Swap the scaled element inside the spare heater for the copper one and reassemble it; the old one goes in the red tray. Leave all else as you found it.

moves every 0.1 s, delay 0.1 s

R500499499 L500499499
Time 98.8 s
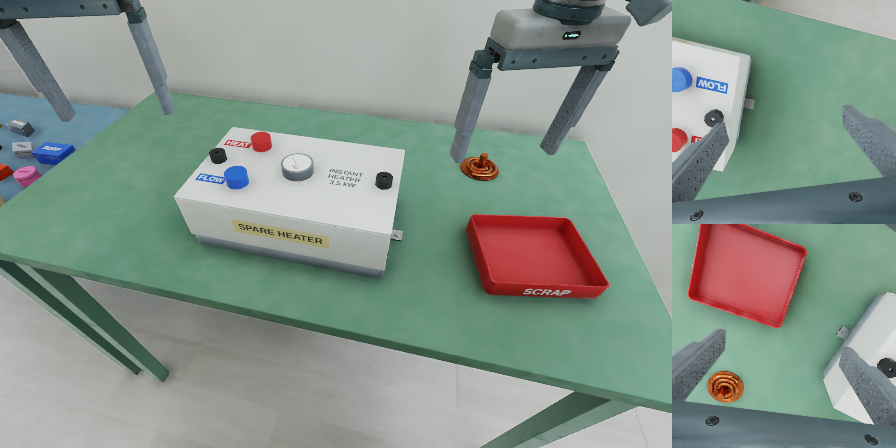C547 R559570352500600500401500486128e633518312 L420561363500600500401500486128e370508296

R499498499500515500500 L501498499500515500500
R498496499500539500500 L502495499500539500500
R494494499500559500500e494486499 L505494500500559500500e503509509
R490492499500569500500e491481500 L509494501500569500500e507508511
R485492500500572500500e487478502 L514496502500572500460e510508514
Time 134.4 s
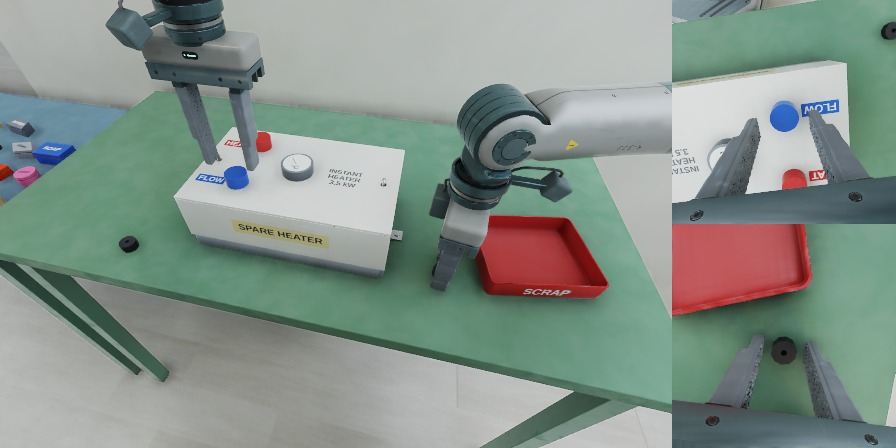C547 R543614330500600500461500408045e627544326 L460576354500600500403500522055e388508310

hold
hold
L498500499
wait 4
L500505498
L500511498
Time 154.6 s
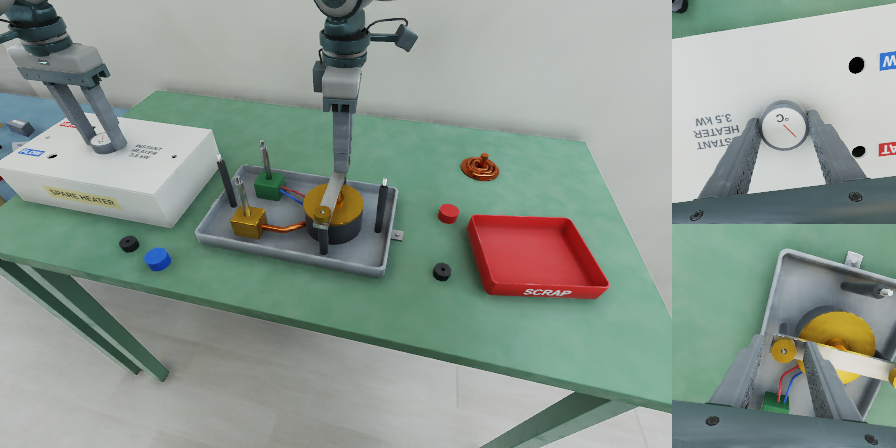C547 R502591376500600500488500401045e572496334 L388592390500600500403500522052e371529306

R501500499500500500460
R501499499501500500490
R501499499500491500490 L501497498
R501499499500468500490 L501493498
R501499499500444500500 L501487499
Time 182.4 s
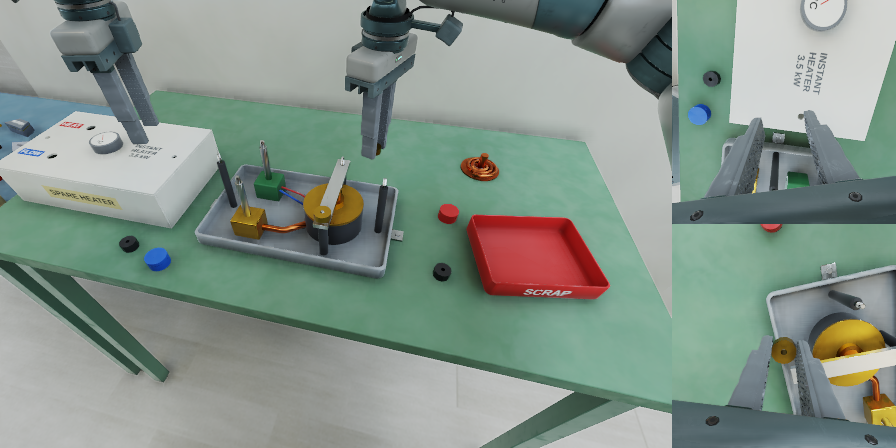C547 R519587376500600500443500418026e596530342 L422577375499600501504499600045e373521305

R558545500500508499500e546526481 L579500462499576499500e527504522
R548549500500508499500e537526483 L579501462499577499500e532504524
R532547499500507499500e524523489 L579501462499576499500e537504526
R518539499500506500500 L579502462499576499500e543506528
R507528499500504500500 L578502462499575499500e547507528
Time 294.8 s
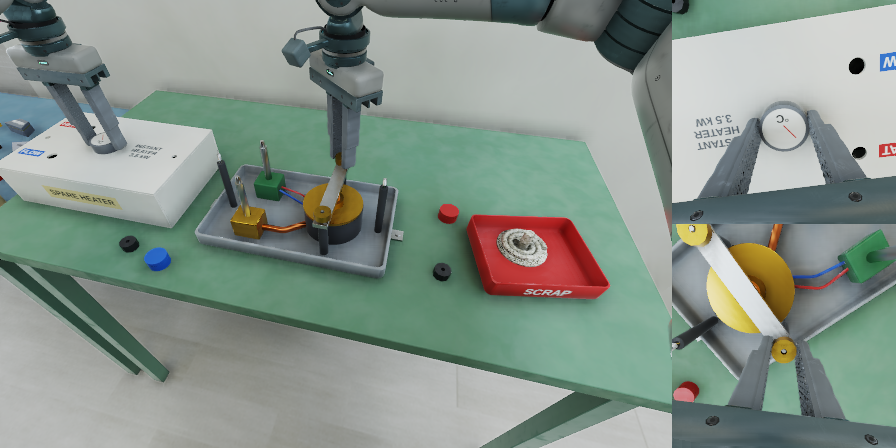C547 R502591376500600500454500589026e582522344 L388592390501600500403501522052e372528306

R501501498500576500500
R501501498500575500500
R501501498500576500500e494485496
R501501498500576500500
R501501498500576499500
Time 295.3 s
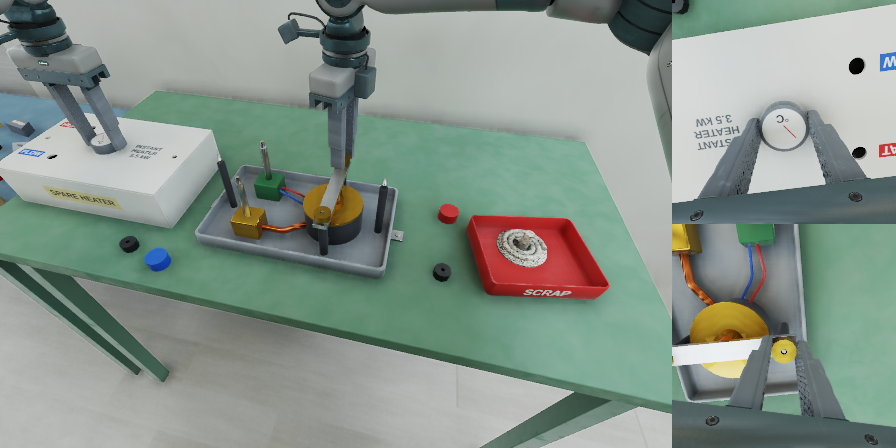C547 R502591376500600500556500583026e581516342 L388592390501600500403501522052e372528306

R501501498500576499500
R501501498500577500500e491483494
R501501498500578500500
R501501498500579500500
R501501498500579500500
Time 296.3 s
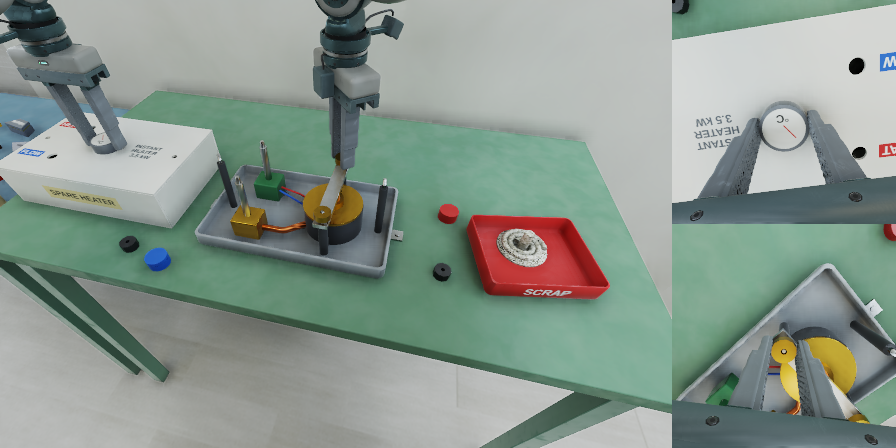C547 R502591376500600500533500406026e574499336 L388592390500600500403501522052e372528306

R501501498500528500500
hold
hold
hold
R501501498500500500512
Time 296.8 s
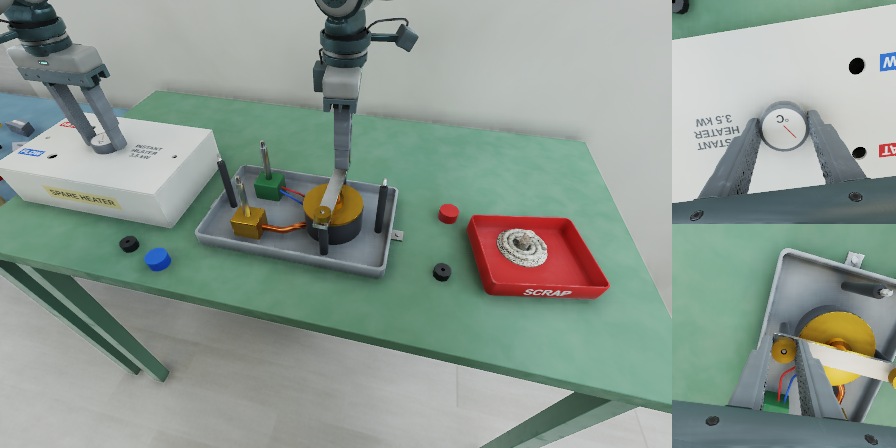C547 R502591375500600500488500401026e572495334 L388592390500600500403501522052e372528306

hold
R501501499
R501499500500485500500
R501497500500461500500
R501497499500439500500
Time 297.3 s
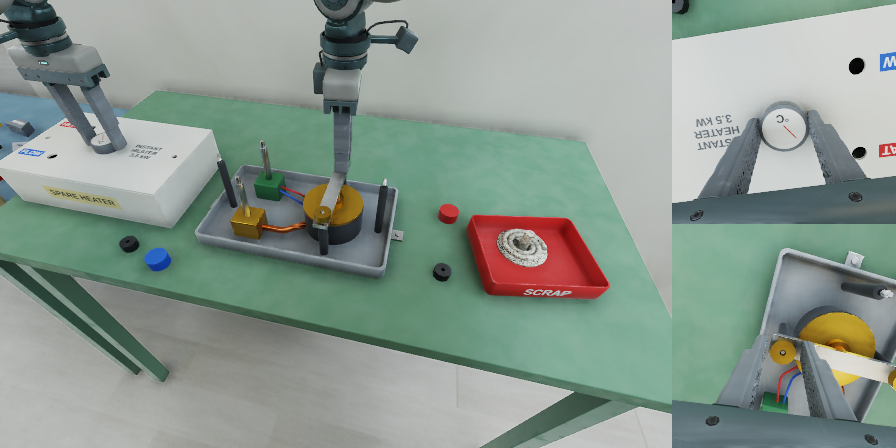C547 R502592375500600500491500400038e572496334 L388592390500600500403501522052e372528306

R501497499500427500500e510522511
R501499499500423500500
R501499499500421500500
R501499499500421500500
R501499499500421500500
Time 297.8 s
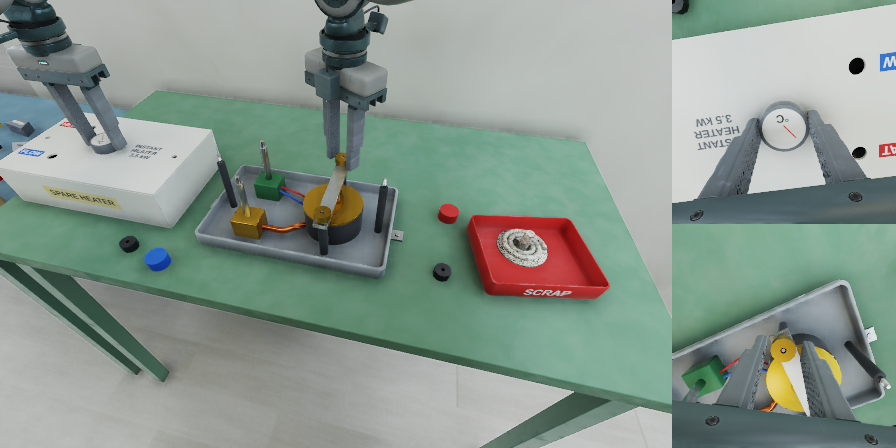C547 R502591375500600500577500436038e577504338 L388592390500600500403501522052e372528306

R501499499500422500500e505522509
R501500499500423500500
R501500500500425500500
R501499499500425500500e502518507
R501499499500425500500
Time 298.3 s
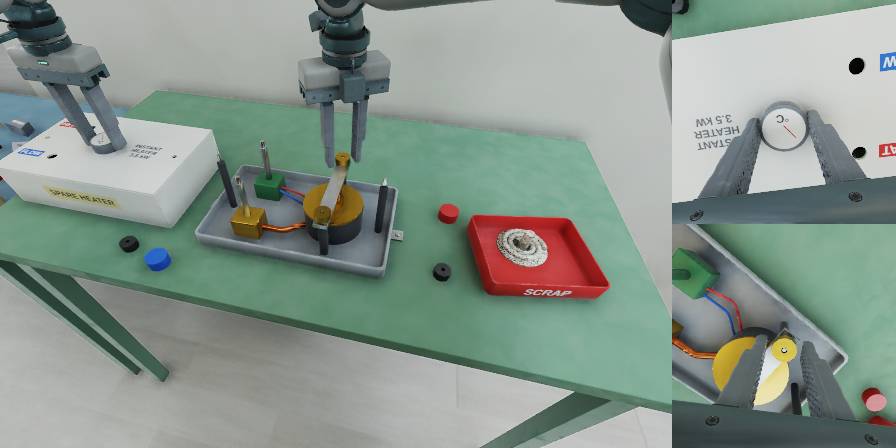C547 R502591375500600500591500541038e580512341 L388592390500600500403501522052e372528306

R500499499500425500500
R501500499499425500500
R501499499499425500500e500515505
R501499499500425500500
R501499499500425500500
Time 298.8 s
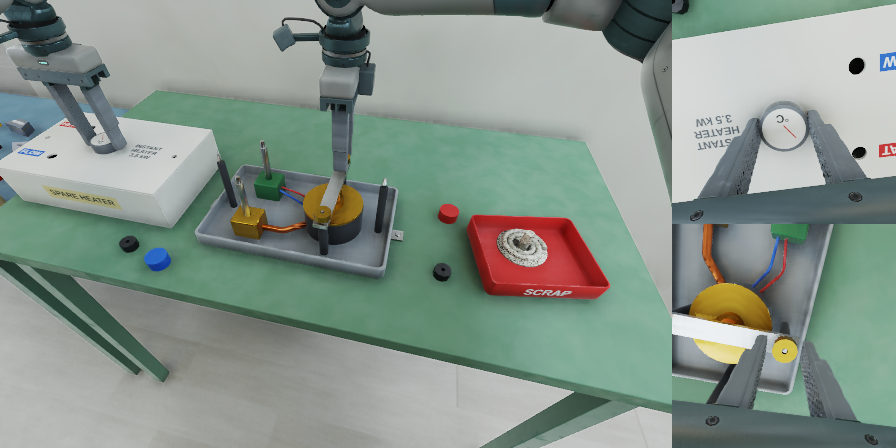C547 R502591375500600500508500600038e581519343 L388592390500600500403501522052e372528306

R501500499500425500500
R501500500500425500500e499515505
R501499499500425500500
R501499499500425500500
R501499499500425500500
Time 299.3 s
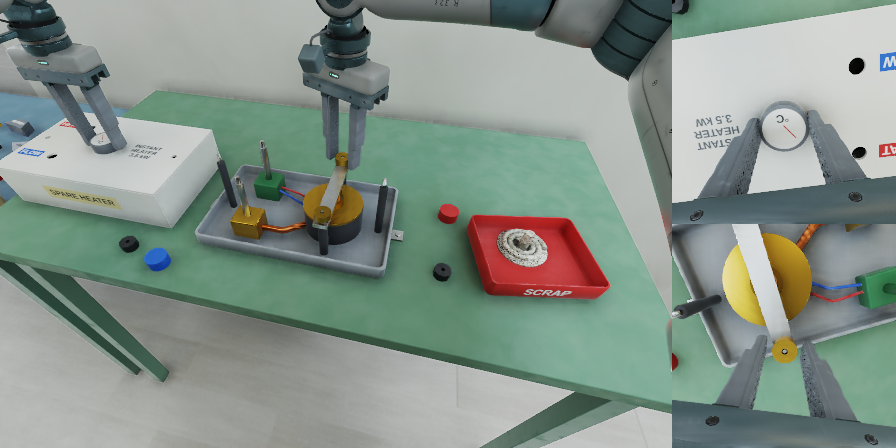C547 R503591375500600500416500555038e582524345 L388592390500600500403501523052e372528306

R500500499500425500500e496512504
R500499499500425500500
R500499499500425500500
R501499499500426500500
R501499499500442500500
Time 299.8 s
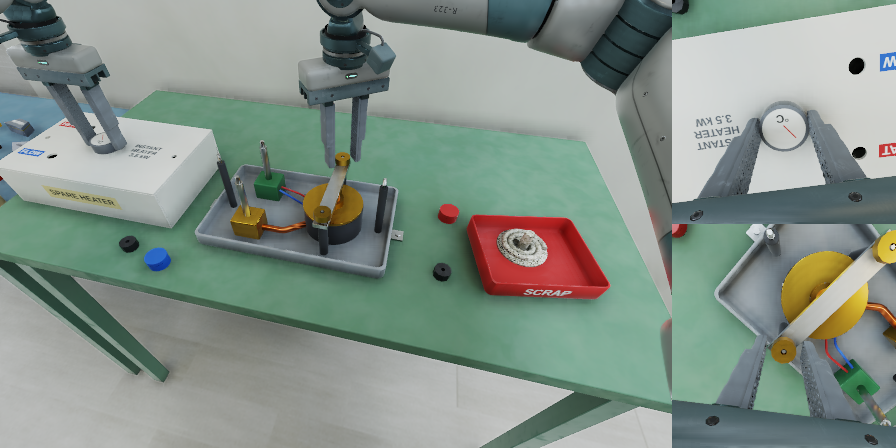C547 R502591375500600500412500453038e582529346 L388592390500600500403501523052e372528306

R501499499500465500500
hold
R501499499
hold
hold
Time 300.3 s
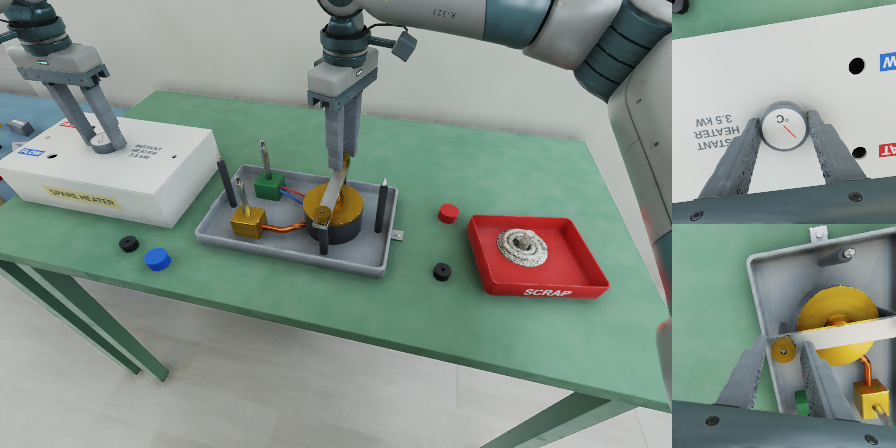C547 R502591375500600500447500415038e582532346 L388592390500600500403501523052e372528306

R501499499500501500462
hold
hold
hold
R500499499500507500500e498498500
R500499499500528500500
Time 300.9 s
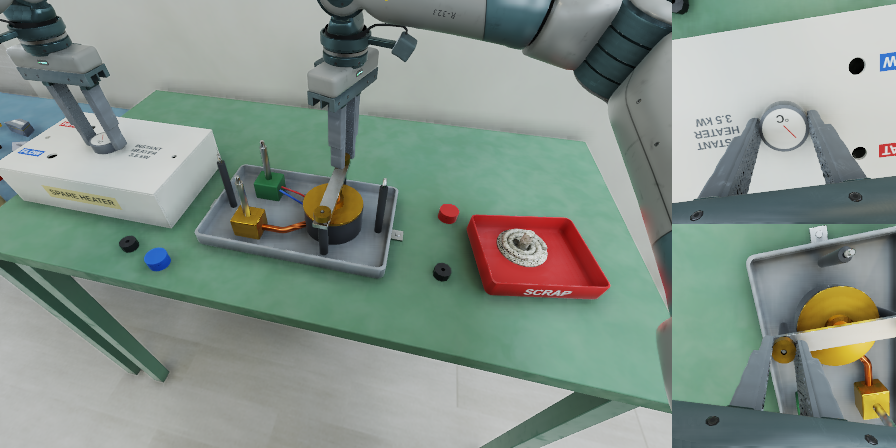C547 R503591375500600500447500416025e582532346 L388592390500600500403501523052e372528306

R501499499500551500500
R501499499500566500500e499491498
R501499499500572500500
R501499499500574500500
R501499499500575500500
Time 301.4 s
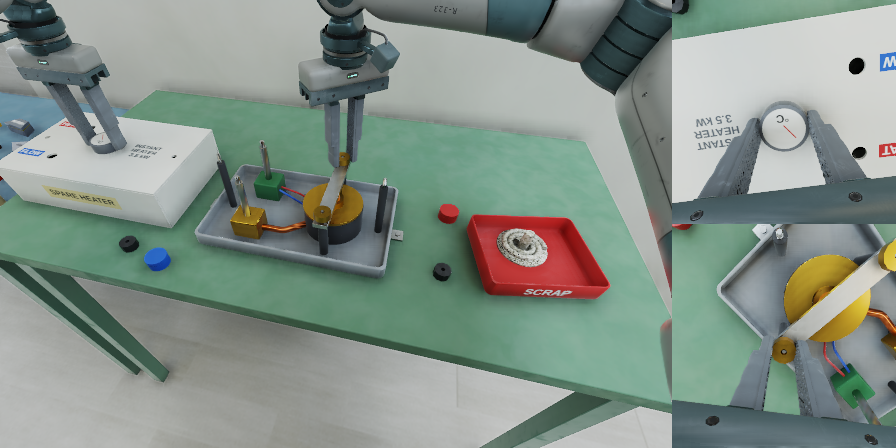C547 R502591375500600500406500466025e582528346 L388592390500600500403501523052e372528306

R501499499500575500500e497489498
R501499499500575500500
R501499499500575500500
R502499499500575500500
R502499499500575500500e496487497
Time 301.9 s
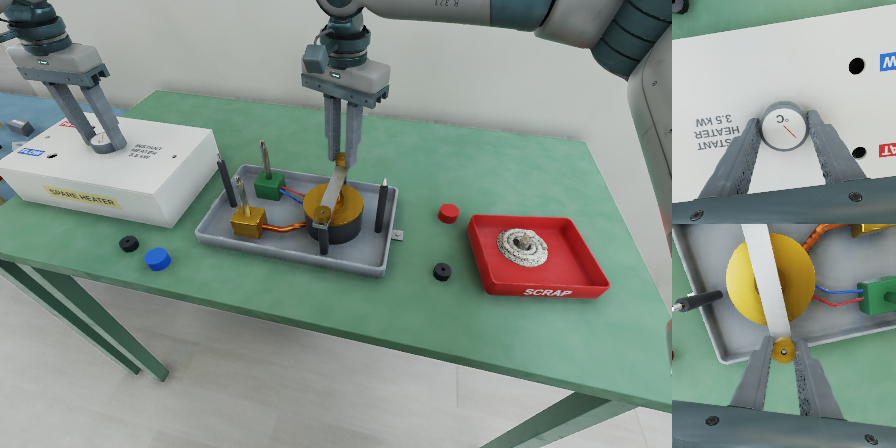C547 R502591375500600500425500566025e582524344 L388592390500600500403501523052e372528306

R502499499500575500500
R502499499500575500500
R502500499500575500500
R502500499500576500500e495486496
R502500498500576500500
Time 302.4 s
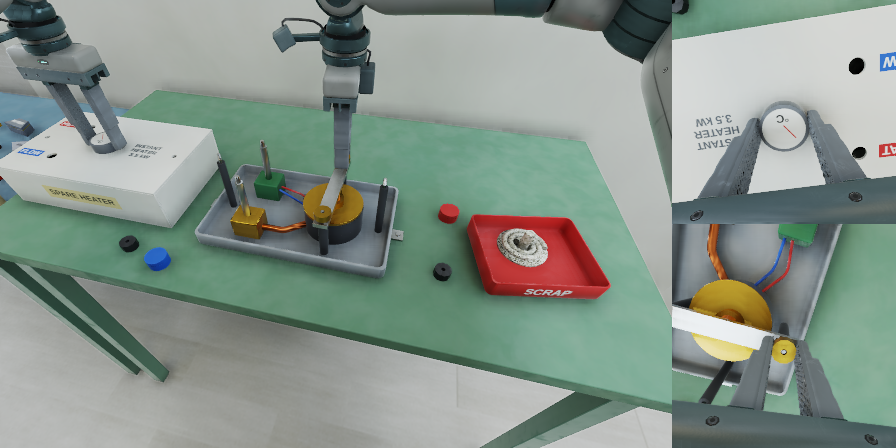C547 R502591375500600500521500598025e581518343 L388592390500600500403501523052e372528306

R502500498500575500500
R502500498500575500500
R502500498500575500500e493484495
R502500498500577500500
R501500498500578500500
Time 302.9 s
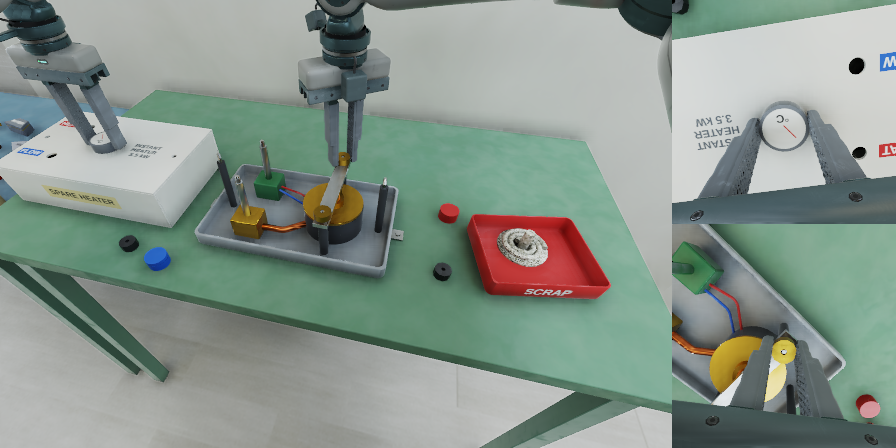C547 R502591376500600500596500527025e580512341 L388592390500600500403500523052e372528306

R501500498500578500500
R501500498500578500500e488480493
R501500498500579500500
R501500498500579500500
R501500498500579500500
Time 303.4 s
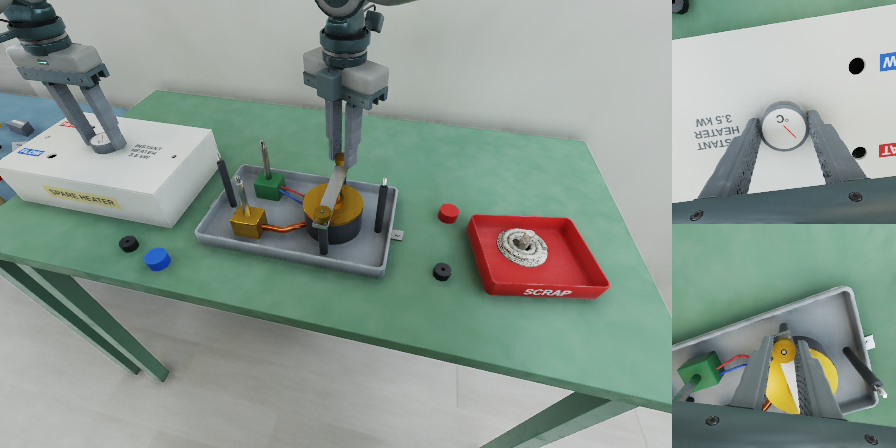C547 R502591376500600500567500426025e576503337 L388592390500600500403500522052e372528306

R501500498500569500500
R501500498500546500500
R501500498500523500500
R501500499500508500500
hold
